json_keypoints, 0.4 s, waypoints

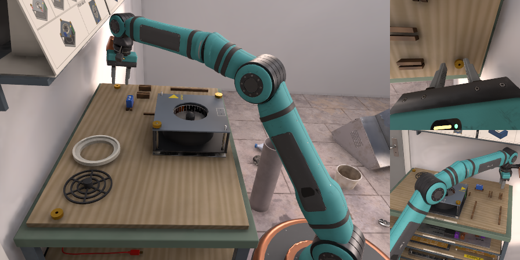R 886 -461 53, 14 2 -99, 92 38 14, 41. Camera 528 585 560, 3 -83 -56, -99 -8 7
{"arm": {"points": [869.1, -463.6, 172.1, 857.8, -473.0, 49.2, 913.9, -449.8, 57.5]}}

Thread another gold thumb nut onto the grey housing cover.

{"arm": {"points": [902.8, -467.6, 173.4, 875.3, -479.4, 53.2, 932.2, -456.5, 53.6]}}
